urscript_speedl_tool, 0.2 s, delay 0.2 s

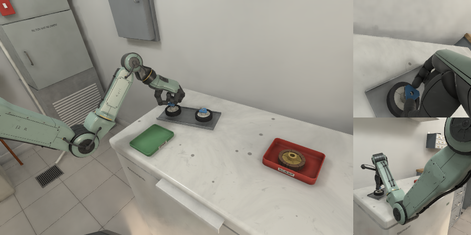R -89 489 792, -2 100 6, 100 2 7, 14, tips 22 32 129, 23 77 131, 8 54 76, -14 51 68. Camera 547, -8 58 81, 99 13 0

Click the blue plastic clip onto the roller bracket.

speedl(in_tool([-0.002, 0.006, 0.020, 0.00, 0.00, 0.00]), a=5)
rq_move(255)
set_thumb([0.000, 0.000, 0.000])
set_index([0.000, 0.000, 0.000])
set_middle([0.000, 0.000, 0.000])
set_ring([0.000, 0.000, 0.000])
